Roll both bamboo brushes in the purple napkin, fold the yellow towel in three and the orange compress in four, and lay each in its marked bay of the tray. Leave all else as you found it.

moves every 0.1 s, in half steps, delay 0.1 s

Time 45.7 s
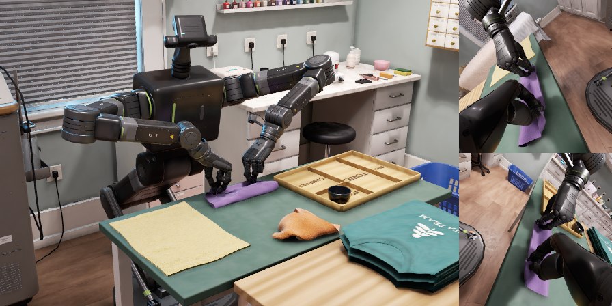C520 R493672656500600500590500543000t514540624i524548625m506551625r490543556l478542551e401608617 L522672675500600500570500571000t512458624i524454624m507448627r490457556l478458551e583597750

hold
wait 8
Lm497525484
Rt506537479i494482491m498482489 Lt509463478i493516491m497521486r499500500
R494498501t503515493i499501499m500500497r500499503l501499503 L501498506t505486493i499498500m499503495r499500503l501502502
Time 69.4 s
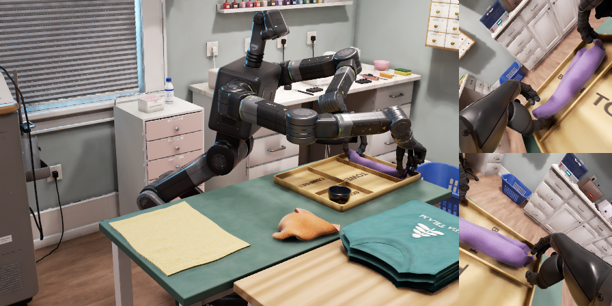C520 R651667693500600501578500563036t515521624i524572625m506572626r490540566l478540559e558623665 L616668736500600500409500459036t515478624i523428625m506428625r490460566l479461559e616599797

R433446489500520498500e432464452 L471450506500540498500
R406468490500528498500 L462468501499558496500
R388486489502532498500 L455486501499568496500
R384494492502534500500 L451492501499570496500
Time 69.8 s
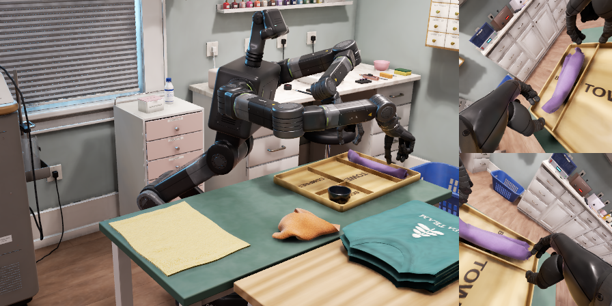C520 R638659690501600500586499551036t515521624i524572625m506572626r490540566l479539559e546616657 L611659736501600500401501487036t515478624i523428625m506428625r490460566l479461559e616592802

R384496490502534500500 L452498503499570496500
R386498492502534500500 L454498503499566496500
R384498490502534500500 L468498502500546498500
R382498490500536500500e384500482
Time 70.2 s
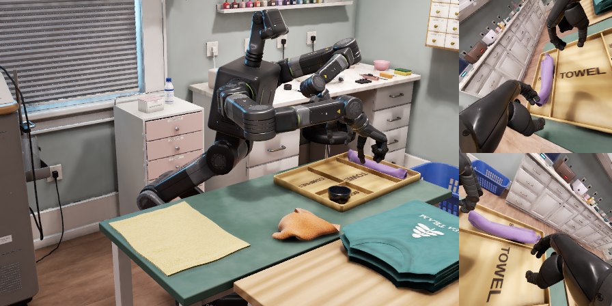C520 R617658687503600501595497530035t515521624i524572625m506572626r490540566l479539559e524615648 L602659736504600499405504530036t515478624i523428625m506428625r490460566l479461559e618590808

R384496490500534500500e388498491
R390498491500532500500
R428498496500522500500
hold
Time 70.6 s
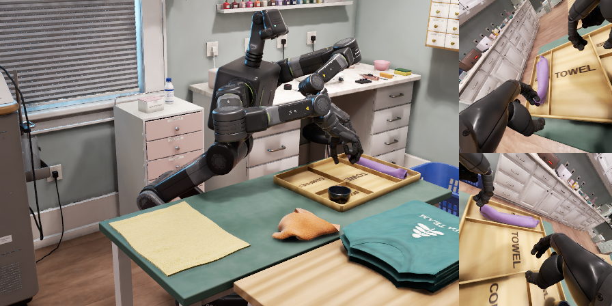C520 R595658685504600500600496509035t515521624i524572625m506572626r490540566l479539559e502615645 L601659736504600499406504535036t515478624i523428625m506428625r490460566l479461559e618590809

R496498501
R502498502
hold
hold
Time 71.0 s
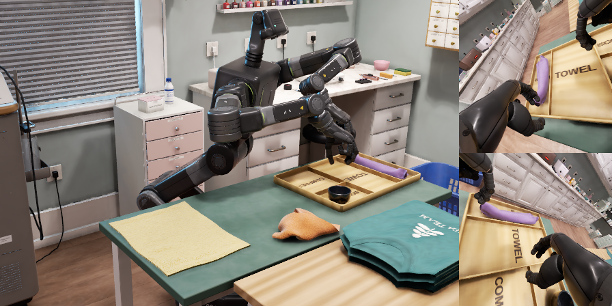C520 R594658685504600500600496506035t515521624i524572625m506572626r490540566l479539559e499616645 L601659736503600499406504535036t515478624i523428625m506428625r490460566l479461559e618591810

hold
B499496494
B497488484
B494478472
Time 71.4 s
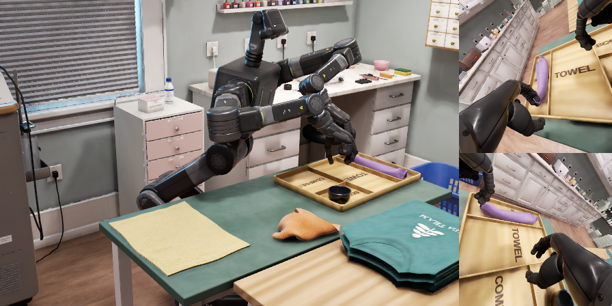C520 R593658684503600500600497505035t515521624i524572625m506572626r490540566l479539559e498616645 L600659735503600498407504535036t515478624i523428625m506428625r490460566l479461559e618591809

B492469460
B489461449
B487454439
B485448432
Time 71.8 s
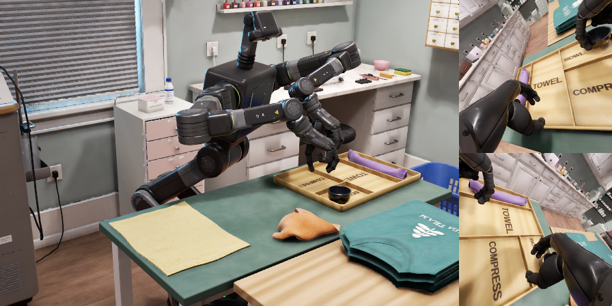C520 R571658663504600500600496493035t515521624i524572625m506572626r490540566l479539559e476616638 L585659713503600498412504546036t515478624i523428625m506428625r490460566l479461559e613590788

B483443425
B481441421
B480438417
B480438417
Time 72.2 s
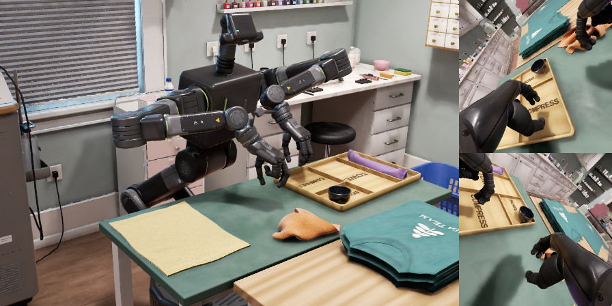C520 R528658634504600499596496472035t515521624i524572625m506572626r490540566l479539559e431616630 L552659680503600498424504564036t515478624i523428625m506428625r490460566l479461559e596590748

B480438418
B481440419
B483443425
B484448431
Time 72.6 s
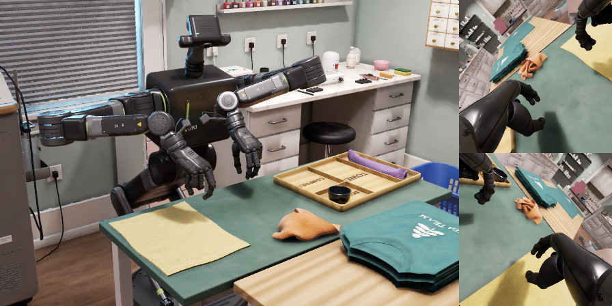C520 R475658614504600498587496451035t515521624i524572625m506572626r490540566l479539559e380616633 L509659653502600497440504580036t515478624i523428625m506428625r490460566l479461559e568590710

B486454439
B489461448
B491468458
B494477470
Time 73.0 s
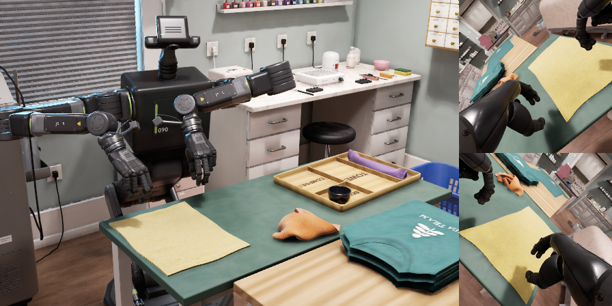C520 R435658608503600498577496437035t515521624i524572625m506572626r490540566l479539559e342616642 L476658641502600497455504589036t515478624i523428625m506428625r490460566l479461559e541591685

R503498504500500500500 B497486481
hold
hold
R502498502
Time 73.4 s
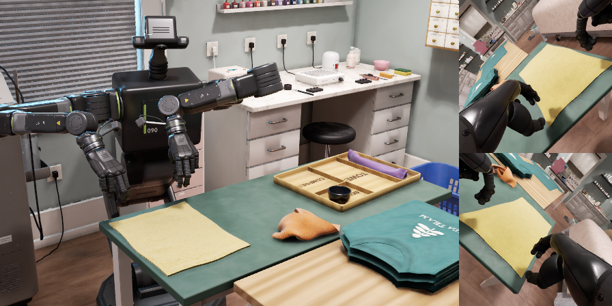C520 R424658608503600498574496433035t515521624i524572625m506572626r490540566l479539559e330616647 L466659638502600497459504591036t515478624i523428625m506428625r490460566l479461559e531591678

hold
hold
hold
hold
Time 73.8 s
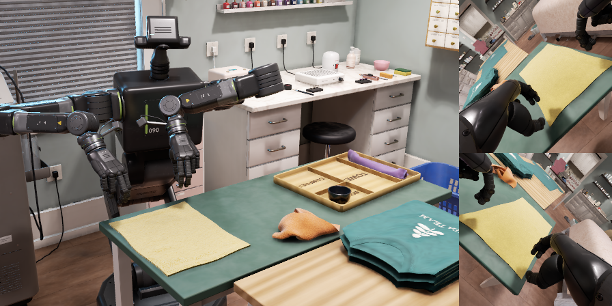C520 R424658608503600498574496433035t515521624i524572625m506572626r490540566l479539559e330616648 L466659638502600497459504591036t515478624i523428625m506428625r490460566l479461559e531591678

hold
R505530503 L502530502
R507564503 L502562502
R507584505500498500500 L500582502
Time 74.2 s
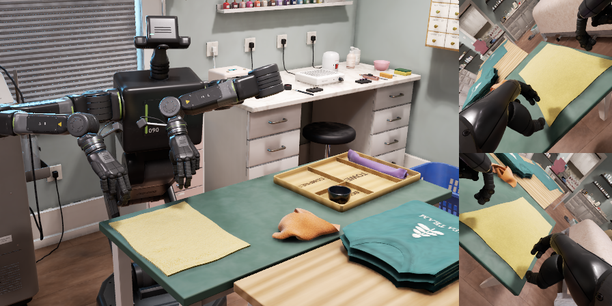C520 R425661608503600498574496433035t515521624i524572625m506572626r490540566l479539559e330616648 L466662638501600496459504591036t515478624i523428625m506428625r490460566l479461559e531591677

R507572503 L500570500e488538482
R505554503 L500554502
R503540504 L503540504
R503522504 L501522504
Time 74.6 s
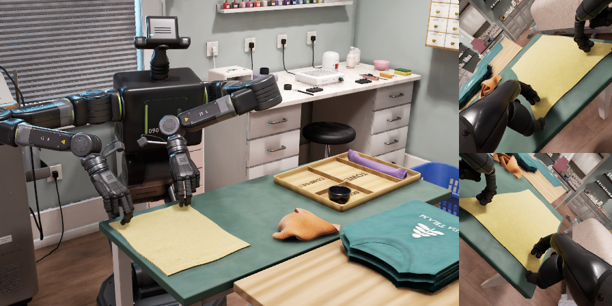C520 R426675608503600498575496434035t515521624i524572625m506572626r490540566l479539559e330620647 L466675638502600497459504591036t515478624i523428625m506428625r490460566l479461559e529599674

hold
Rt500501500 L501504504
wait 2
R502504500t501505500i500495500m500495500 L502504500t500496500i500505500m500504500
R504504499 L504506497
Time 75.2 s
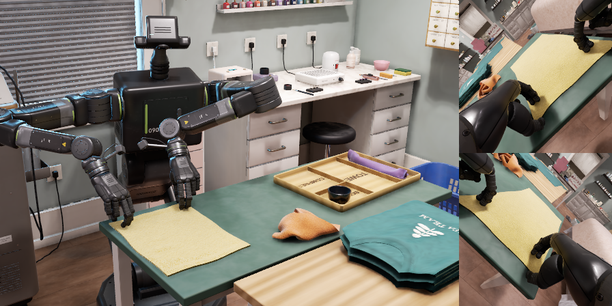C520 R426676608503600497575495434035t514521624i524572625m506571625r490540566l479539559e331621646 L466676638502600496459505591036t515478624i523428625m506428625r490460566l479461559e529601673

R506504497i500495500m500495500 L505506495i500505500m500504500
R506504497t500505500i500495500m500495500 L504506497t500496501i500505500m500504501
R506504497t500505500i500495500m500495500 L504506497t500496500i500505500m500504501
R506504497t500506500i500495500m500495500 L506506497t501495500i500505500m500504501
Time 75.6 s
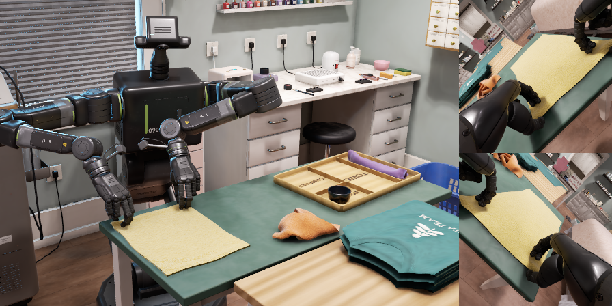C520 R427676607503600497575496434026t515524625i524566626m506566625r490540566l479539559e331621646 L467676637501600496459505591029t514477624i523433626m506433625r490460566l479461559e529601673

R505504495t500506500i500494500m500495500 L505506495t501493500i500506500m500505500
R506504497t500506500i500494500m500495500 L505506495t500494500i500505500m500505500
R506504497t500507499i500494499m500496500 L506506497t500494500i500506500m500505501
R506504497t500507499i500494499m500496500 L506506497t500493499i500506499m500504500
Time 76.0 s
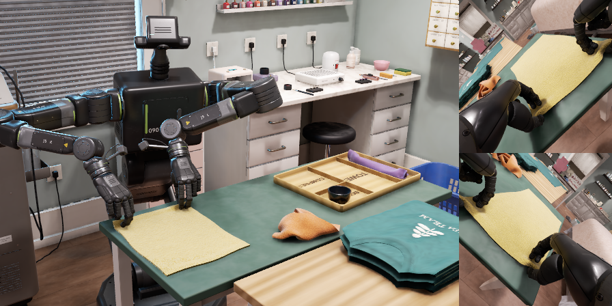C520 R428676606504600497575495434015t515529625i524559626m506559625r490540566l479539559e332621645 L467676636501600496459504591017t515472625i523440626m506439625r490460566l479461559e530601673

R504504497t500506500i500495500m500496501 L504506497t500493499i500506499m500505500
R504504499t500504500i500496500m500496501 L504506499t500494500i500505500m500504500
Rt500506500i500495500m500496501 Lm500504501
Rt500504499i500495499m500495500 Lt500494500i500505500m500504501
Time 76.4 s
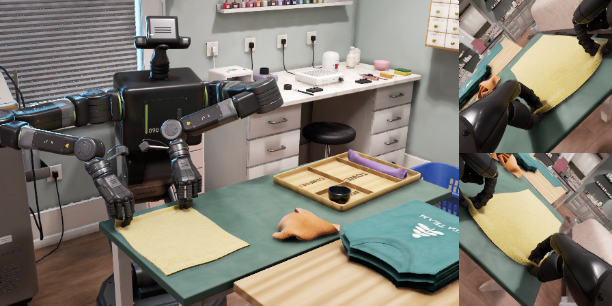C520 R429676605504600497575495434005t515534625i524553626m506554625r490540566l479539559e333621644 L468676634502600496459505591005t515466625i524446625m506445625r490460566l479461559e530601674

Rt500503499i500494499m500499500 Lt500496499i500506499m499500500
R500502502t501521493i497491497m499492496r500500499l500500499 L502504502t500493498i500502499m500502499
R503480495503500504500t504537484i495485493m499485491r500500497l500500497 L506482497504500501500t502476492i497509496m499510496r500499498l500500499
R510454488505500505500t506548473i493479489m498479487l501500497 L512454489t504461482i495516492m499517491r500500497l501500497
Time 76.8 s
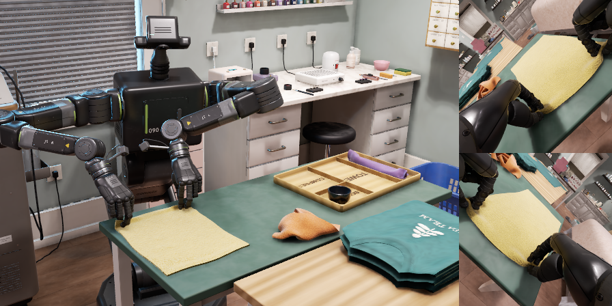C520 R429676605504600497575495434003t515533625i524550626m506552625r490540566l479539559e333621643 L468676634502600496459504591003t515466626i524450626m506446625r490460566l479461559e530601674

R519434474505500505500i494478488m499480487r500500497e526470477 L520434478505500503500t507452472i494521488m498520487r500500497e520460520
R528430468r500500497l501501498 L528430468505500503500r500500497l501499497
R536436454501500504500l501501498 L538438454r500500497
R545448440500500502500r500500497l500500498 L545448440i494523488r500500497l500500498
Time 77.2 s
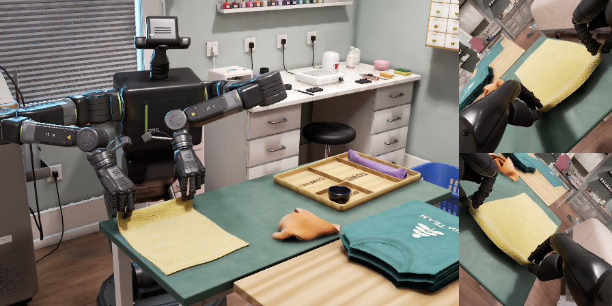C520 R432667601501600500575499434000t515535625i524550626m506551625r490540562l479539556e338617640 L471667630500600499459501591000t515462625i523449626m505449624r490460563l479460556e534596677

R552470431l500500498 L552470431t506456473r500500497l500500498
R553494428r500501497l500500498 L553494428t506455473m498520488l500500498e513508506
R551518435l500501498 L551520435r500499497l500499498
R545534440r500501498 L545534440l500499498
